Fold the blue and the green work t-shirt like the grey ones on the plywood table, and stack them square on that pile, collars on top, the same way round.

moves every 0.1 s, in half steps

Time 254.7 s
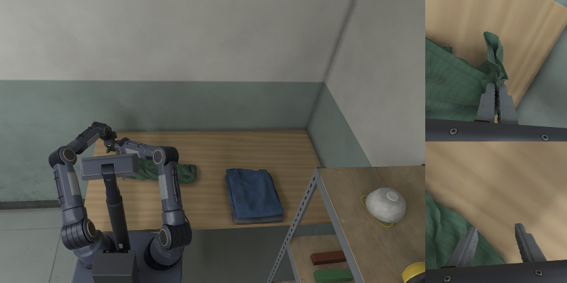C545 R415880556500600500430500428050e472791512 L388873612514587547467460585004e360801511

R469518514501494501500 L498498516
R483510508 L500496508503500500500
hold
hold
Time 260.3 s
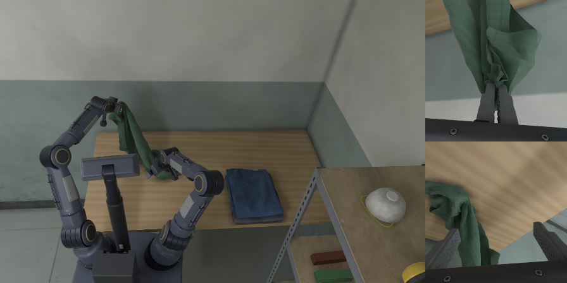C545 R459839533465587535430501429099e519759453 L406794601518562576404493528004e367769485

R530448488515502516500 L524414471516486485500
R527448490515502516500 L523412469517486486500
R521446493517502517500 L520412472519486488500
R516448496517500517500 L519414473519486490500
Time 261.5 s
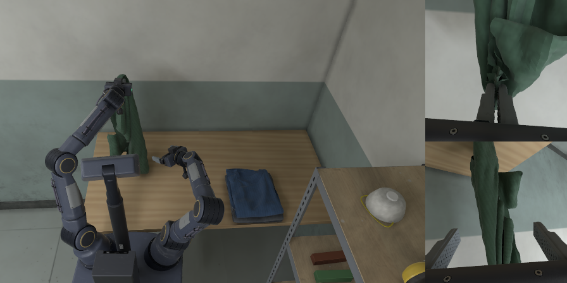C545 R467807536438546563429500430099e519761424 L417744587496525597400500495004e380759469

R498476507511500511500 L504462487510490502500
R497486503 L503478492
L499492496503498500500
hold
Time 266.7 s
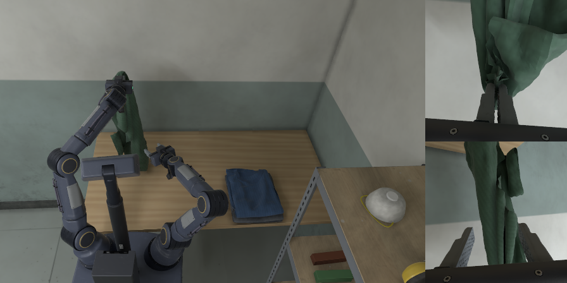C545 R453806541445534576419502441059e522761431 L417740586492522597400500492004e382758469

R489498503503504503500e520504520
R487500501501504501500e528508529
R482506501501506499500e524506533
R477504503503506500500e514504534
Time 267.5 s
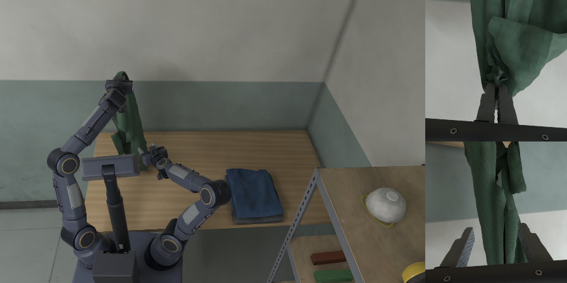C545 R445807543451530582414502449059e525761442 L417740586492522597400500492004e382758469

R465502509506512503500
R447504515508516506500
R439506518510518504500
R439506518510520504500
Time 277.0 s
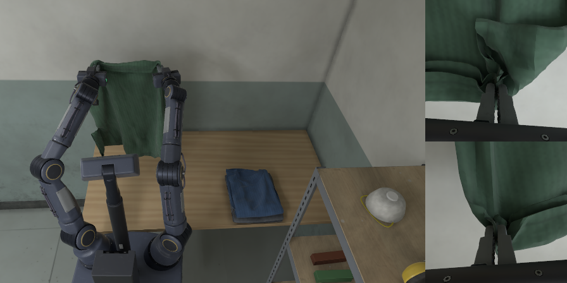C545 R460720582463508593407500463004e482755460 L393722578492512599400500492004e371757459

hold
hold
hold
hold
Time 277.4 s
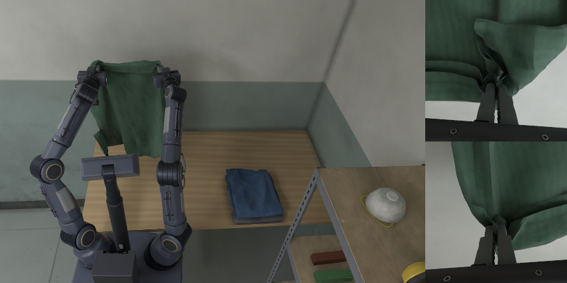C545 R461720582463508593407500463004e482755460 L393722578492512599400500492004e371757459

hold
hold
hold
hold
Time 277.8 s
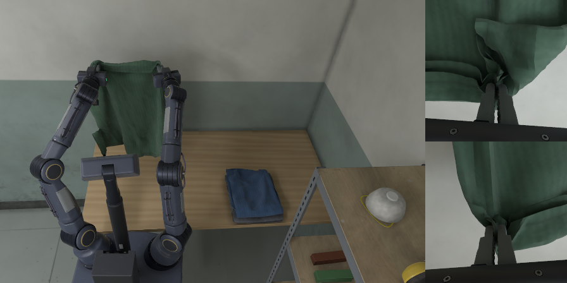C545 R461720582463508593407500463004e482755460 L393722578492512599400500492004e371757459

hold
hold
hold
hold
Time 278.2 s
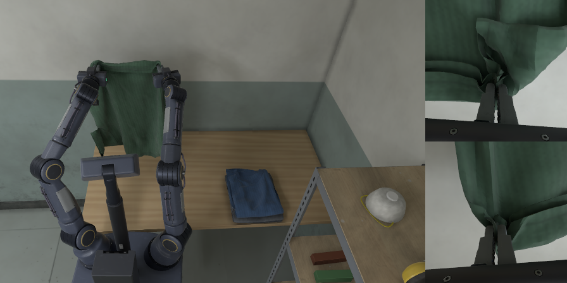C545 R461720582463508593407500463004e482755460 L393722578492512599400500492004e371757459

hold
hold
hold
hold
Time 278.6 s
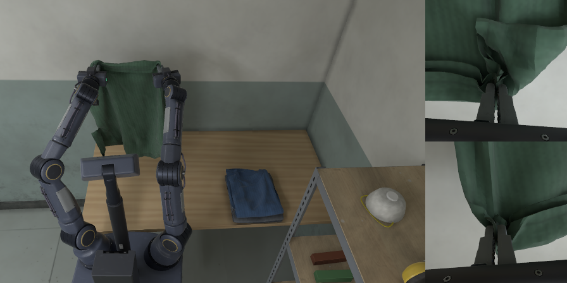C545 R461720582463508593407500463004e482755460 L393722578492512599400500492004e371757459

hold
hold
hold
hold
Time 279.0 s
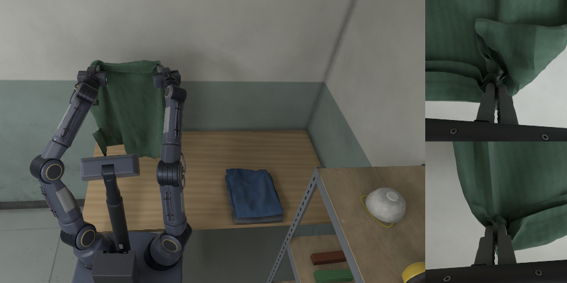C545 R461720582463508593407500463004e482755460 L393722578492512599400500492004e371757459

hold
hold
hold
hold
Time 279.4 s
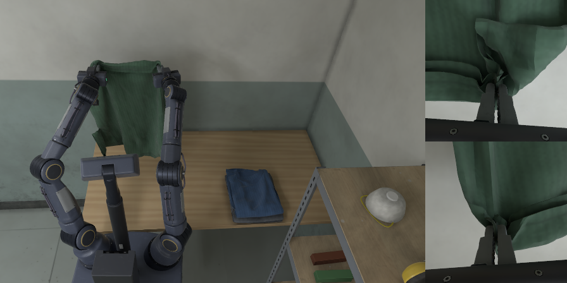C545 R461720582463508593407500463004e482755460 L393722578492512599400500492004e371757459

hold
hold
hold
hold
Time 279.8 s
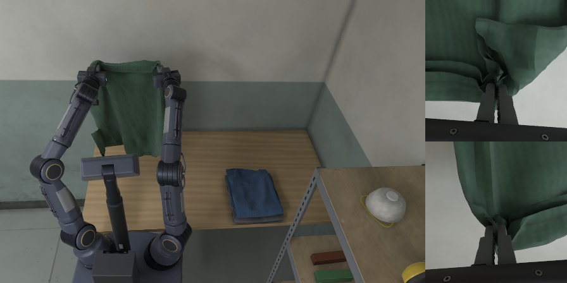C545 R461720582463508593407500463004e482755460 L393722578492512599400500492004e371757459

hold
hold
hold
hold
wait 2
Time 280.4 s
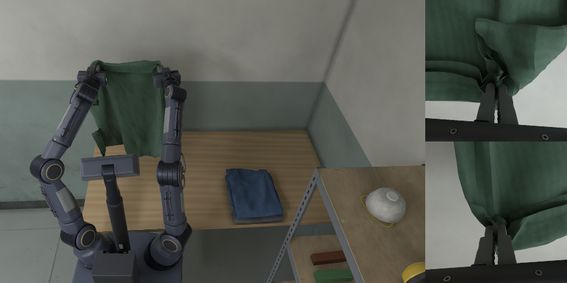C545 R461720582463508593407500463004e482755460 L393722578492512599400500492004e371757459

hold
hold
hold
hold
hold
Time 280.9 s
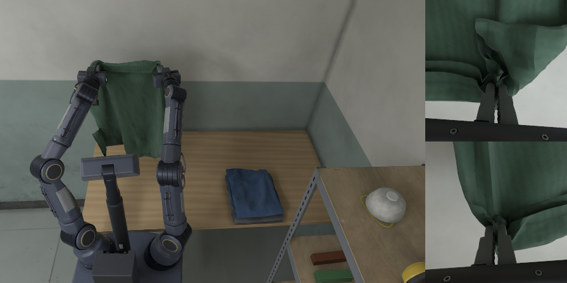C545 R461720582463508593407500463004e482755460 L393722578492512599400500492004e371757459

R496496499 L501512496500502500500
R490492498 L502530493500504500500
R483490500500502500500 L499548487499506499500
R477488500 L499560484497508500500
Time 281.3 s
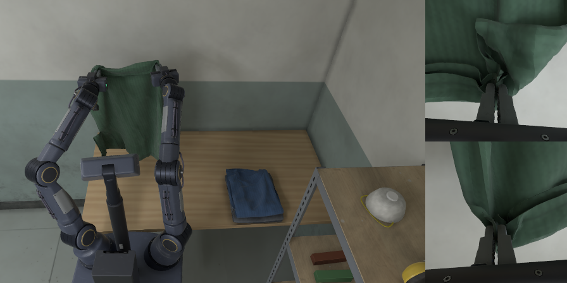C545 R458719582464508593407500464004e480755461 L394730576496512599400500496004e368757455

R476486501503502500500 L499570484497510500500
R476484501503502500500 L502578484497512500500
R476486504501504501500 L503582483497514500500
R476490504 L506578480497516500500
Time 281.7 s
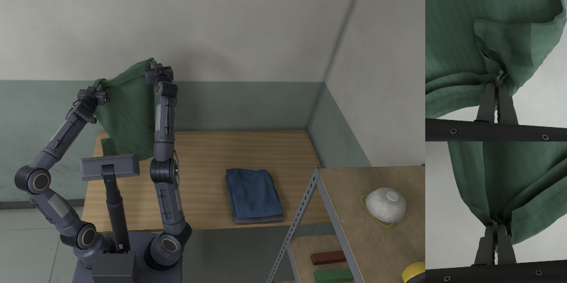C545 R453716583465507594406500465004e476757464 L394744574504514599400500504004e363757446

R474492505 L517578480496518501500
R477492505501502499500 L533572482496518501500
R483492505 L550564485497516500500
R484494504 L560556487497516500500
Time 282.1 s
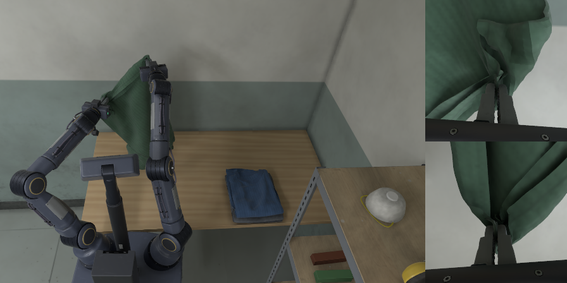C545 R447715585467507594406500467004e472758468 L401762570517516597402500517004e361758441

R487496504 L565548490497514500500
R489496503501502501500 L561540491500512500500
R491496503 L551530492500510500500
R494496500 L538520493500508500500
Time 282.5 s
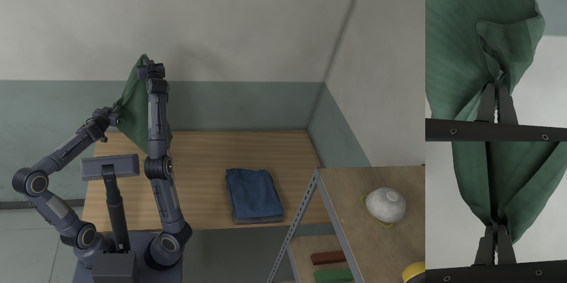C545 R445715587468507594405500468004e470760470 L413770569525517595403500525004e361758443

L521510496
L509502497500502500500
R501498496
hold
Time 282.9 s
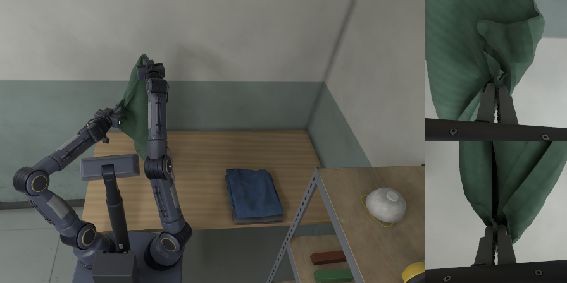C545 R445715587468507594405500468004e470760470 L414771569526517595404500527004e362758444

hold
hold
hold
hold
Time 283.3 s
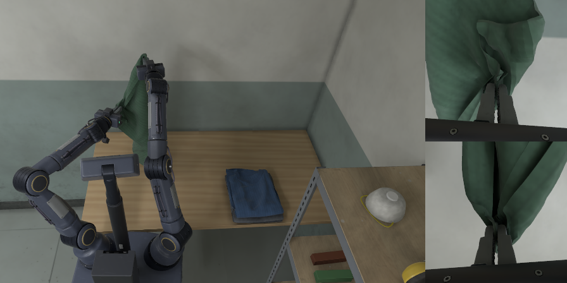C545 R445715587468507594405500468004e470760470 L414771569526517595404500527004e362758444

hold
hold
L501500496501500501540
L501500496501500501540
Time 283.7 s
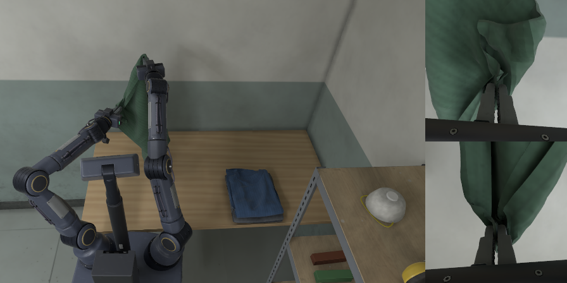C545 R445715587468507594405500468004e470760470 L414771569526517595404500527004e362758444

L503500497500502500540
L501498499500502500540
L501498499500500500540
L501498496500500500540
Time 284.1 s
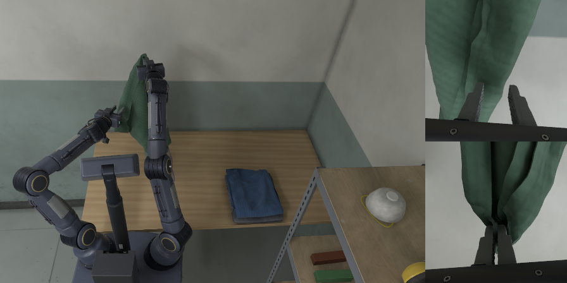C545 R445715587468507594405500468004e470760470 L414771569527517595404500527040e362758444

L501498496500500500537
hold
hold
hold
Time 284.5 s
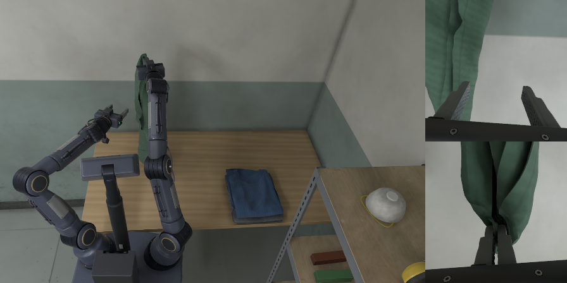C545 R445715587468507594405500468004e470760470 L414771569527517595404500527070e362758444

hold
hold
L501500496
L496500484
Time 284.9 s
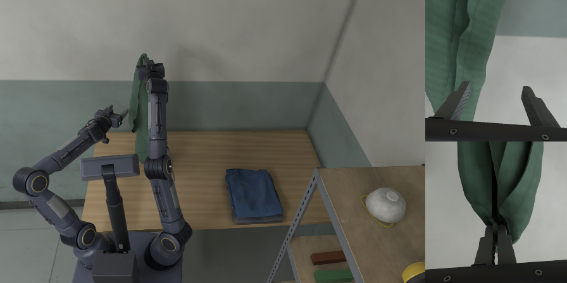C545 R445715587468507594405500468004e470760470 L414771568527517595404500527070e362758444

L488500470500502500500
L479504453500504500500
L475512443501506501500
L483526436501508501500
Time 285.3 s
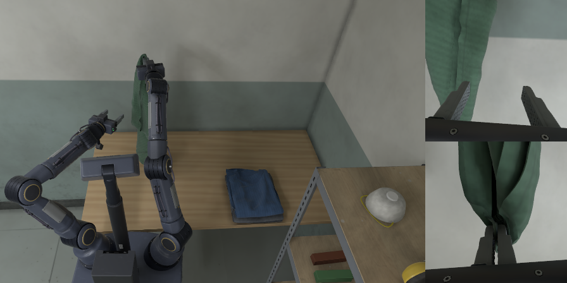C545 R445715587468507594405500468004e470760470 L410773559530517594405499530070e358759435

L490540435499510501500
L499558445496510501500
L505570459494512503500
L506578469493512504500
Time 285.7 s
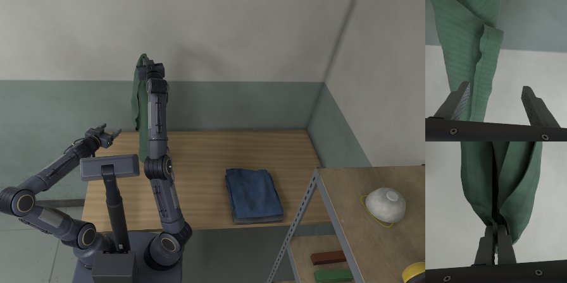C545 R445715587468507594405500468004e470760471 L409786548537520591408499538070e355762425

R501498499 L505580473491512503500
L505582479491510503500e517492500
L507584485493512504500
L510584493493512504500
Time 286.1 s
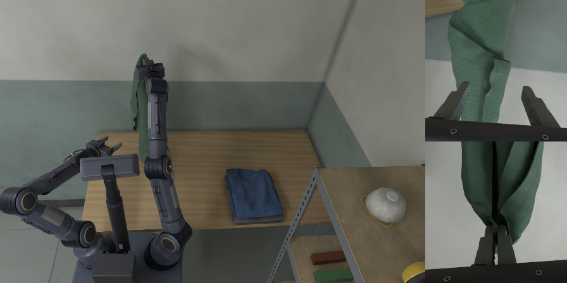C545 R445715587468507594405500468004e470760471 L410804545544526586411499546070e358761425

L516582499493512504500
L520574503494512503500
L524562505494510503500
L524548505497508503500
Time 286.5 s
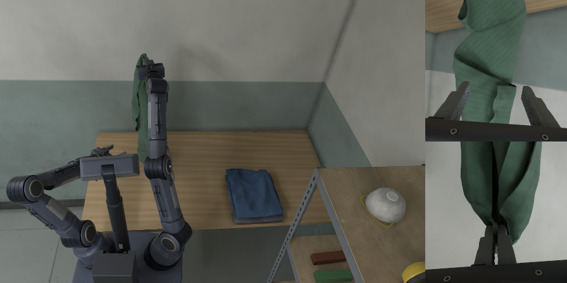C545 R445715587468507594405500468004e470760471 L414819546550530581415500553070e360758436

L520536503497506503500
L510518502
L503504500
hold
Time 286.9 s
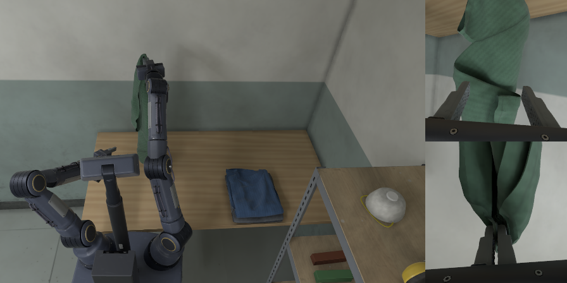C545 R445715587468507594405500468004e470760471 L415822547551532580416499554070e360758441

hold
hold
hold
hold
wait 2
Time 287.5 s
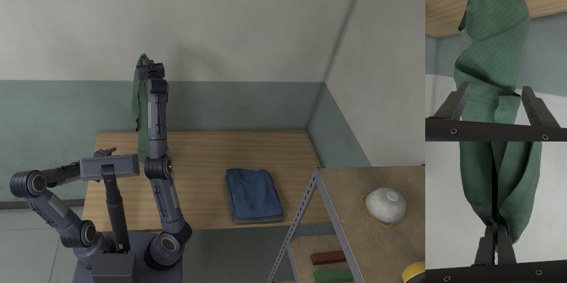C545 R445715587468507594405500468004e470760471 L415822547551532580416500554070e360758441

hold
hold
hold
hold
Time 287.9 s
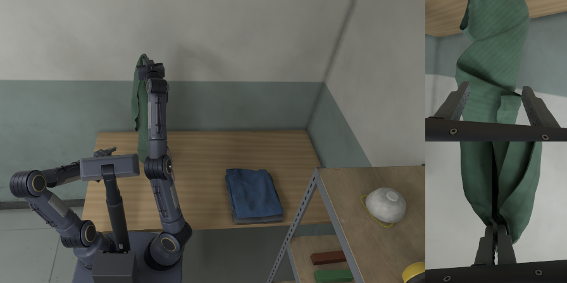C545 R445715587468507594405500468004e470760471 L415822547551532580416500554070e360758441

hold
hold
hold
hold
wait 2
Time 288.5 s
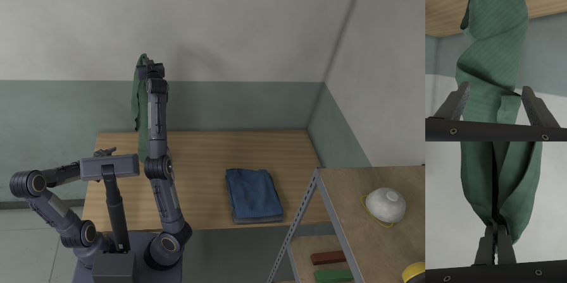C545 R445715587468507594405500468004e470760471 L415822547551532580416500554070e360758441

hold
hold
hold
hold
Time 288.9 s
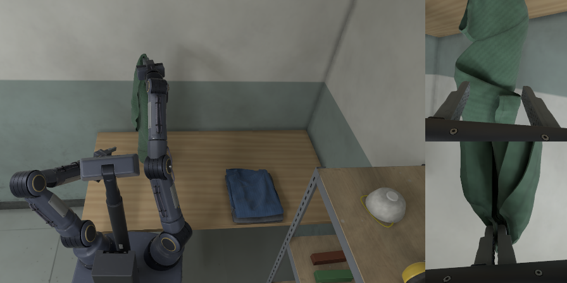C545 R445715587468507594405500468004e470760471 L415822547551532580416500554070e360758441

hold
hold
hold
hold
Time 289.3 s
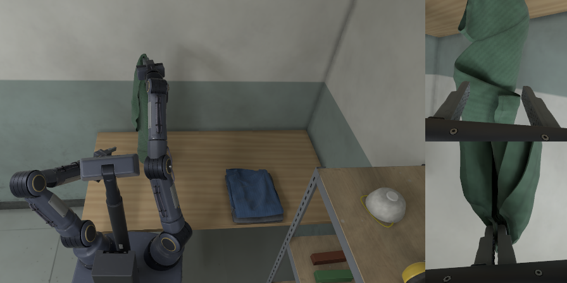C545 R445715587468507594405500468004e470760471 L415822547551532580416500554070e360758441

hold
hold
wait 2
L507496499501496499480
L513496496501490499500
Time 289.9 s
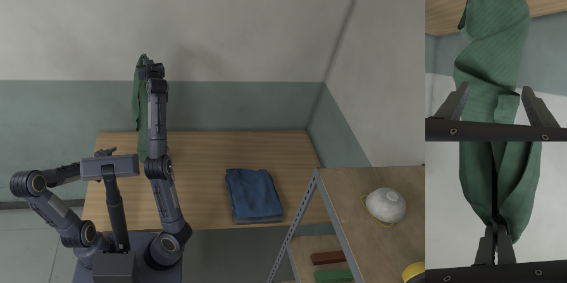C545 R445715587468507594405500468004e470760471 L416822547550531581415500552070e360758441

L517496495503486500500
L517494495503484500500
L518494496501482499500
L518494496501480499500
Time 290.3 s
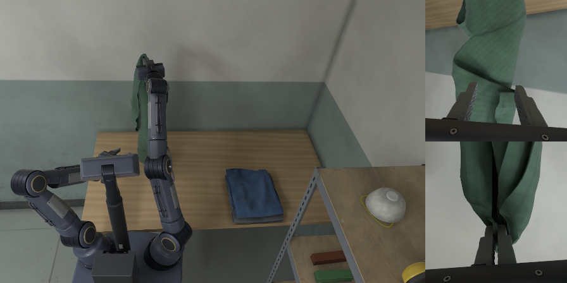C545 R445715587468507594405500468004e470760471 L420821546540529587409500542050e361758442

L520496495500478500500
L520494495500476500500
L523494495503474500500
L526494495503472500500
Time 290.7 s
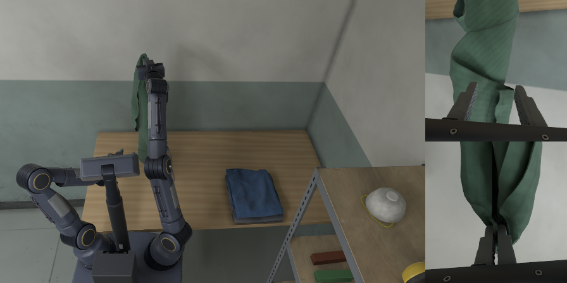C545 R445715587468507594405500468004e470760471 L425820545523528593403499525050e364757447

L527494493501470499500
L524494493501470499500
L523494495501474499500
L520494495501478499500
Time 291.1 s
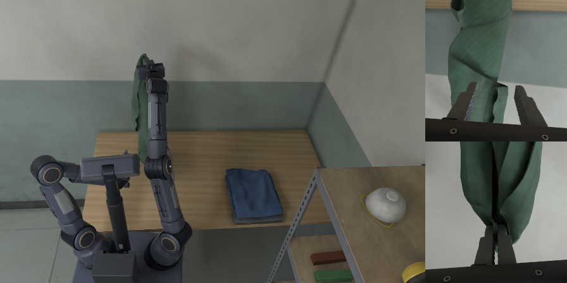C545 R445715587468507594405500468004e470760471 L429819545506527596400500506050e372756456

L516494496503482500500
L511496495501488501500
L504498496500496500500
hold
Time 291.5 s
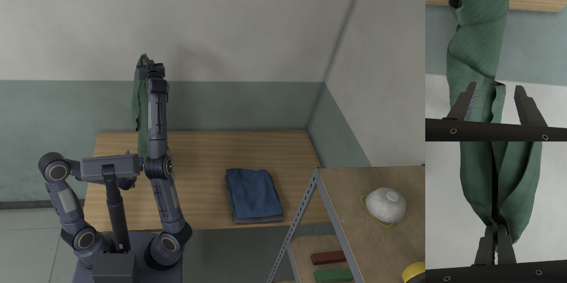C545 R445715587468507594405500468004e470760471 L432819544497527596400500497050e377756460

hold
hold
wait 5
L501494507503498500500
L501488518
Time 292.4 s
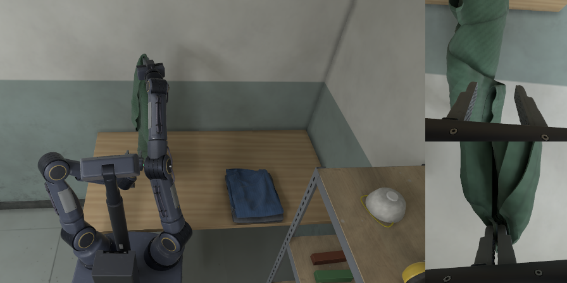C545 R445715587468507594405500468004e470760471 L432818545497526597400500497050e377756460

L501482530503496500500
L501478535506494500500
L501478541506494500500
L498478547506494500500
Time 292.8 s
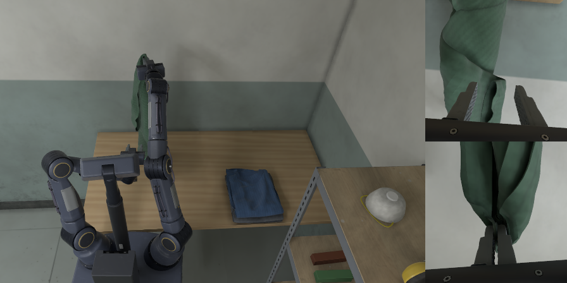C545 R445715587468507594405500468004e470760471 L432814553494523597400500493050e379757464

L496480551506494500500
L496484551506496500500
L495488552506498500500
L494492551504498501500
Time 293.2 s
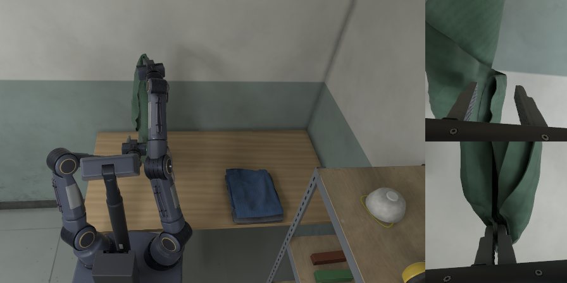C545 R445715587468507594405500468004e470760470 L431811564490519598401501490050e382758469

L492496552504496501500
L492498552
L494498548
L495498541503500500500
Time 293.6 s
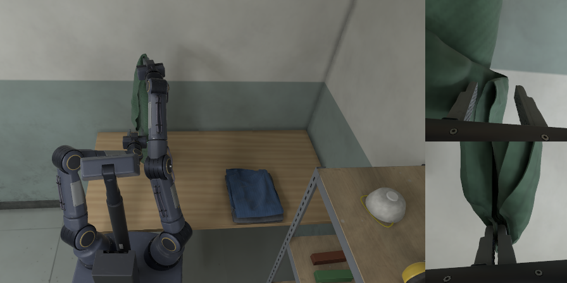C545 R445715587468507594405500468004e470760470 L429811576488518598401500488050e384760475

L494496534
L494498525
hold
L500498500
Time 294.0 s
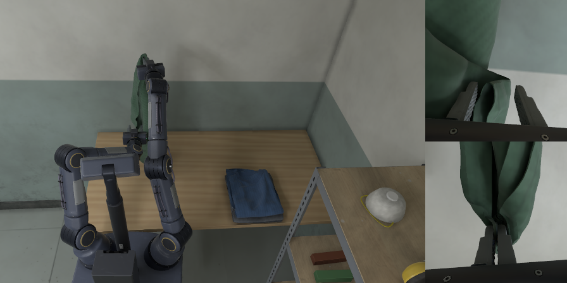C545 R445715587468507594405500468004e470760470 L428811582488517598401500488050e385762478

L503498497500500500500
L501498499
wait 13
L500498497500500500460
L500498497500500500460
L500498497500500500460
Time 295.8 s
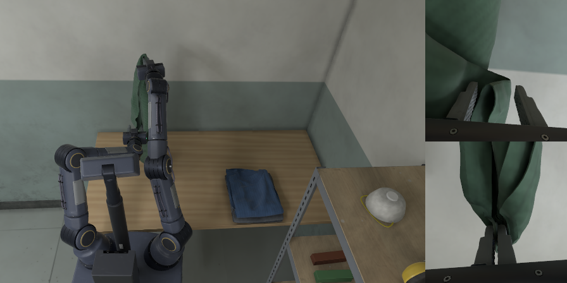C545 R445715587468507594405500468004e470760470 L428810582488517598401500488050e385762478

hold
hold
L500498497500500500465
hold
